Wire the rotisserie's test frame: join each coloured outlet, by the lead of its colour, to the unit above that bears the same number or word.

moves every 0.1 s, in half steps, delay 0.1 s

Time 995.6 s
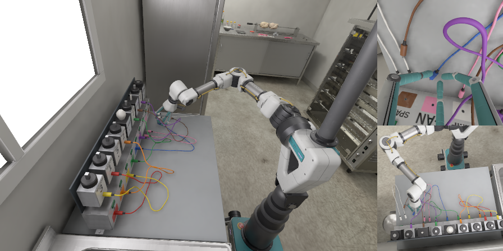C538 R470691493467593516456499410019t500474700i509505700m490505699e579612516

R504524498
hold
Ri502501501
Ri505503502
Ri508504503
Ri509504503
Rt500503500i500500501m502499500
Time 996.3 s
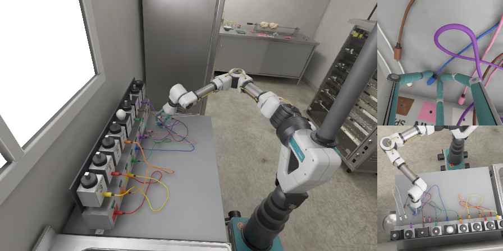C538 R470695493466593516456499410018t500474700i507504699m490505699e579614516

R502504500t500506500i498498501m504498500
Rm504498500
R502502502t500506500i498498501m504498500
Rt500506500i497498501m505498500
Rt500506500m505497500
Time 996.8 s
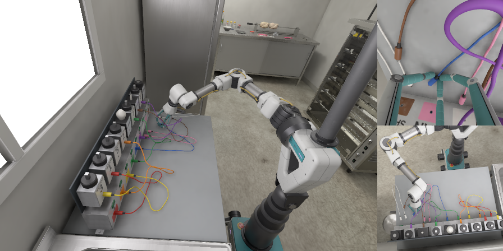C538 R470695493466593516456499410008t500481700i504503699m494503700e579614516

R502502500498502500500t500501500i496497500m502499499
Rt500503499i497498499m506497498
Rt500507497i492495496m512494495
R502502500500500500500t500512497i487493494m517491493
Rt500512496i486492493m518490492
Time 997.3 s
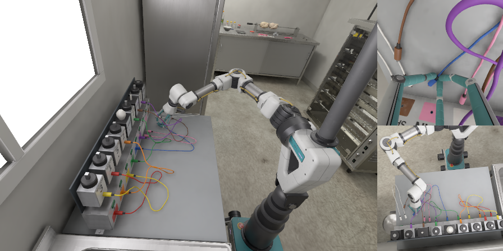C538 R469695493466593515455498411004t500484699i502501699m494503701e579614516

R504498500
R508486499
R514468500
R529444509500494498500t500509498i488493495m515492493
R548428517500488496500t500507498i490495496m513493494
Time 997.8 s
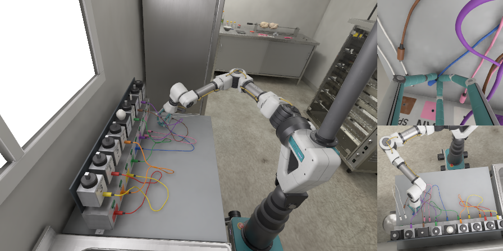C538 R471692494466593515455498411002t500486699i502501699m494502701e580613516

R572424528497480494500
R590430532497472490500
R602438527497466488500
R604444514496462486500i489494495m514493494
R603446502498460486500i490494495m513493494
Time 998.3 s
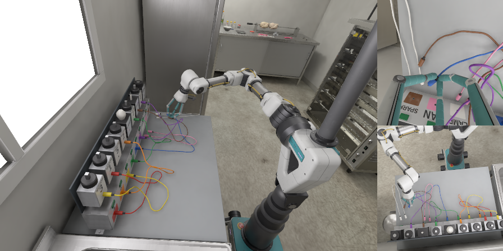C538 R488678500469595507472499404003t500485699i502501699m494502700e596613522

R602448495498458484500t500508498i488494495m515492494
R599452485498458484500t500510497i487493494m516492493
R596458473500458484500i486492493m517491492
R592466457500458484500
R588472446502458484500
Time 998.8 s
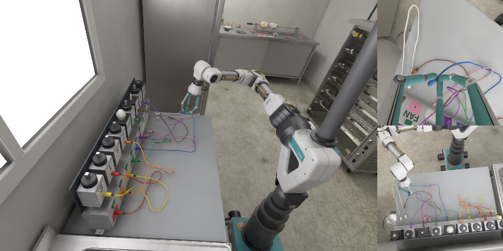C538 R510668497479598498504499400002t500485699i502501699m495502700e611616525

R583476436502458484500
R576478427502460486500
R560482411501468488500
R542488395501474492500t500509497i488494494m515492493
R525494378500482496500t500507498i490495496m513494495
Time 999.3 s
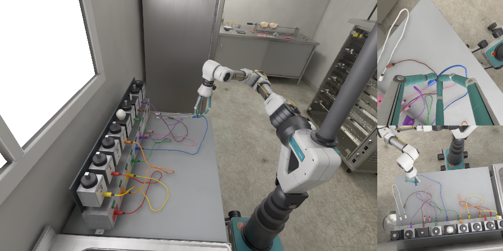C538 R527664481489599495532499405002t500485699i502501699m495502700e614617525

R513496370500486498500
R497494367498492500500e432454484
R481492367496498502500e419442477
R463490371496504504500t500508498i489494495m514493494
R452490375497508506500t500507498m513493494
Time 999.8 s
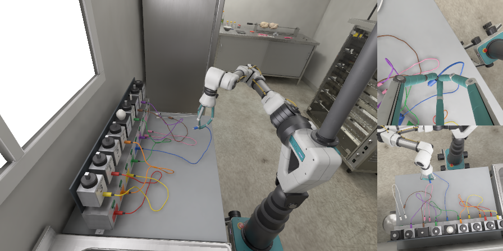C538 R527663453490599494539499408003t500485699i503501700m495502700e599608522

R442488380495512509500
R436486382495512511500
R429484387495516511500e405456442
R420482394495518513500e408458436
R412480399496520515500e414464433
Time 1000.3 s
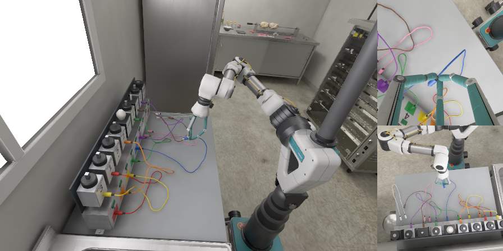C538 R513660428483598494530499405003t500485699i503501699m495502700e576596511

R410480401496520515500t500508498m514493494e418472431
R411482403496522515500t500507498m513493495e419476423
R409482404498522514500e422476418
R409482404498522516500e426480414
R407482406498520516500t500508498m514493494e432484411
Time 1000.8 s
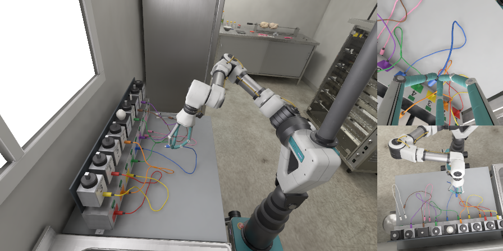C538 R492657406473596495514499401003t500485699i503501699m495502701e556588493

R403488410498518514500e436492411
R396494417498514514500t500509497i487493494m515492493e440502412
R395498427497512512500t500507497i489494495m513493494e446508418
R401500441499508512500t500508497i488494494m514492493e455510425
R419500461t500509497i486493494m516491493
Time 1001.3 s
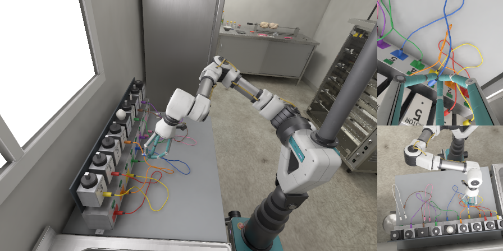C538 R469655388464593498502498400002t500485699i503501699m495502700e541585472

R443498478501502506500t500511497i485492493m517491492
R469498491t500509497i487493494m515492493
Rt500507498i489495495m513493494
R498496498498500502500
hold
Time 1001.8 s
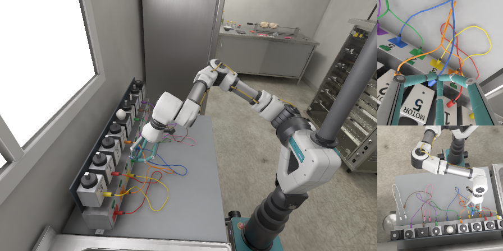C538 R458655384461592498501499400002t500485699i503501699m495502700e537587463

hold
R482498504500490498500
R464498506501480494500
R457498507501482494500
R462498502
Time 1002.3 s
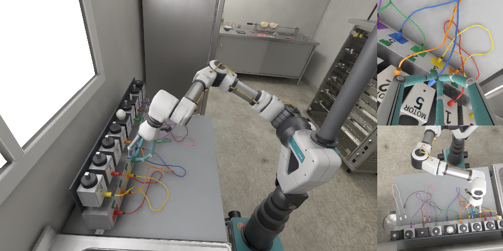C538 R455655385463593495508498400002t500485699i503501699m495502700e536588463

R472496499
R480496498
R484496498
R486498498
R486498498
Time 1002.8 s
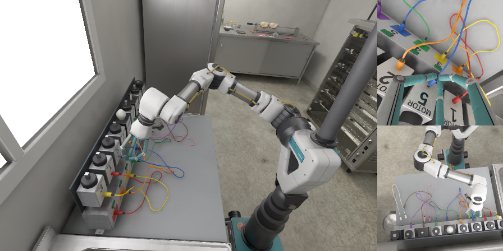C538 R449655385464593495510498401002t500485699i503501699m495502700e535590460

R486498498
R488498499t500508498i487493495m513492494
Rt500509497i485493494m515491493
Rt500510497i484492493m516490493
Rt500507498i487494495m512492495
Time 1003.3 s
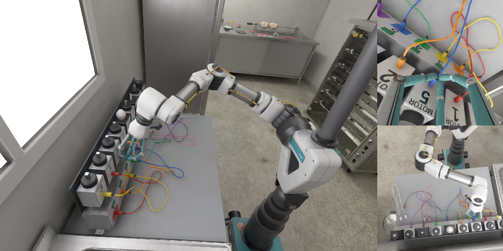C538 R447655385464593495510498401002t500486698i504501700m497503700e534590458

Rt500506499i489495496m510493496
hold
Rm510493495
R492498497
R484496498
R476496499
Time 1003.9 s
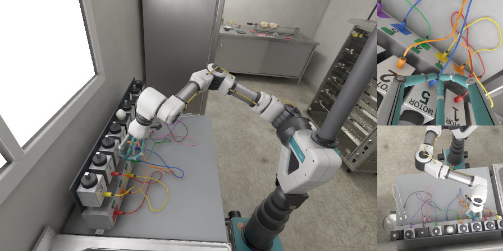C538 R447655385464593495510498401003t500486699i505501700m497503700e534590458

Re497500490
hold
R500498498i487494495m510493495
R510500497i488495495
R512500497
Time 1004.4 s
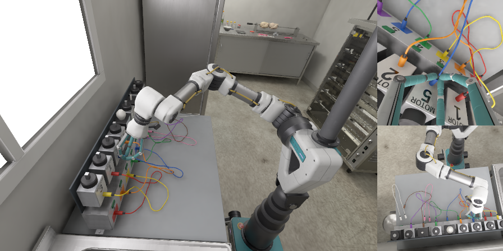C538 R446655386464593495510498400003t500486699i505501700m497503700e533590457

hold
hold
hold
Rt500496499i503503499m497502499
Rt500497498
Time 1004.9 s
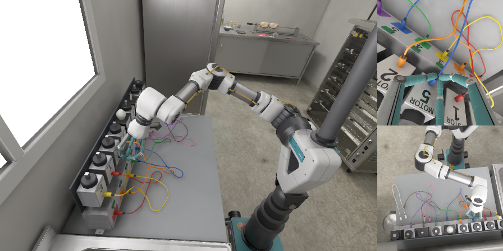C538 R446655385463593495510498401003t500485699i504501700m496502700e534590458

Rt500497499i504504500m496503500
Rt500493501i503503501m497502500
Rt500491502
hold
hold
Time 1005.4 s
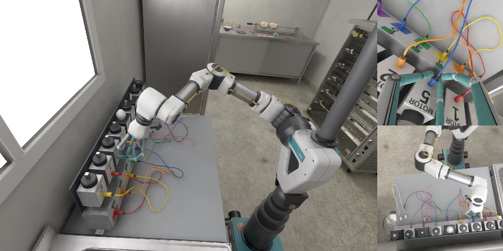C538 R447655385464593495510498401017t500475699i509505700m491505699e534590459

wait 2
R508488497
R516476498
R531460507
R543452523
R550462555500502500500e535482564
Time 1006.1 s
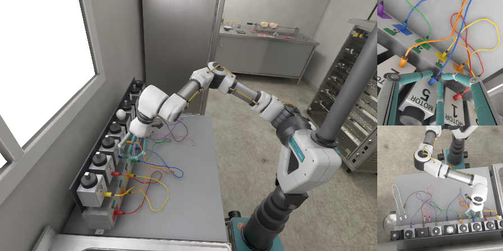C538 R449652386464593495510498401019t500474699i509505700m491505699e535588460

R552480583500504500500e546490585
R548496605500506500500e551500595
R543502616500506500500
R534504621500508498500
R522502624
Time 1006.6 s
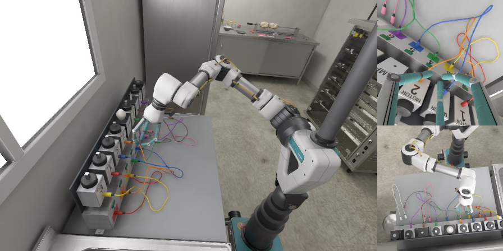C538 R459648404463593495507498400019t500474699i509505700m491505699e545586478

R512500625502506500500e555520576
R508498626502506500500e556518570
R508498626502508500500e556520564
R506498626e555522560
R504502626500506500500
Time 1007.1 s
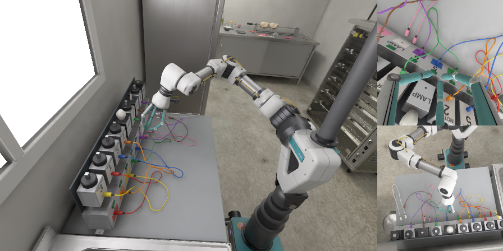C538 R462648432463593497502498400019t500474699i509505700m491505699e557590495

R504508622500506500500
R503528612502508500500
R497550599502508500500
R494576573502506502500e525536527
R493594545500506502500
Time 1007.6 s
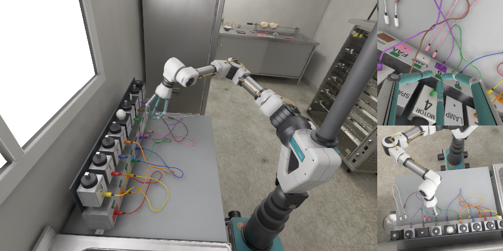C538 R462653459463593499497498400019t500474699i509505700m491505699e567597506

R494608517500506502500
R494612499500506500500
R497596490
R499570490502504500500
R501536492500502502500
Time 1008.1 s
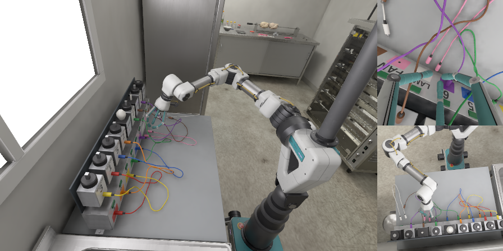C538 R460676464463593501493498400019t500474699i509505700m491505699e567605508

hold
hold
hold
R502498498
R500500502
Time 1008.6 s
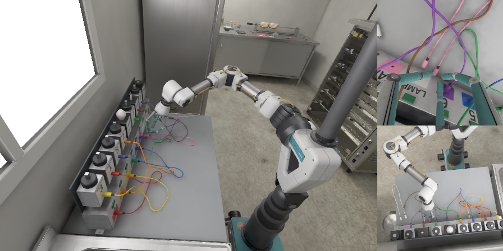C538 R459681464462593501492498400019t500474699i509505700m491505699e567607508

R498512518
R494528539502500500500e507506505
R497544549e507516507
R501550546e509520509
R504548532
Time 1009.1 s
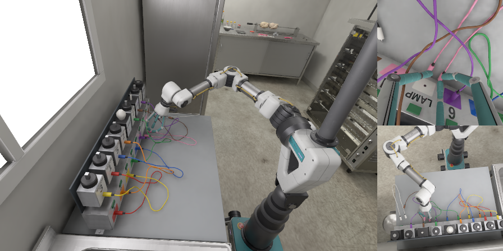C538 R458686470462593502492499400019t500474699i509505700m491505699e568608509

R504542518
R503532506
R502524500
hold
Ri503501501
